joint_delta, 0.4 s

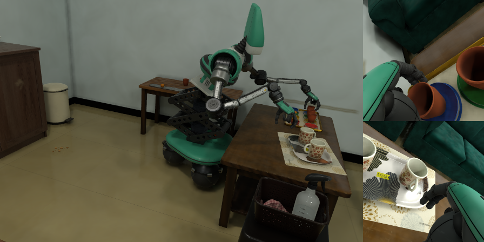R joints 29 47 3 131 35 -88 32, 549 -299 630, 0 0 -100, 99 -10 0, 67, tips 15 5 125, 24 88 125, 7 88 125, -10 40 66, -21 39 59. L joints 66 41 -12 57 46 -57 -12, 723 499 518, 0 2 -100, -100 -6 0, 65, tips 15 -7 125, 24 -87 126, 6 -87 126, -10 -40 63, -22 -40 56. Torso joints 15. Base. Camera 535 -1846 1183, -33 86 -38, 92 39 8

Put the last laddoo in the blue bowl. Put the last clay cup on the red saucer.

R507499493499498498502499i500499500m500500500r500499499l500500500 L501501500502500497501501t500501500i500499500m500499500r500500504l501500503 B500500500
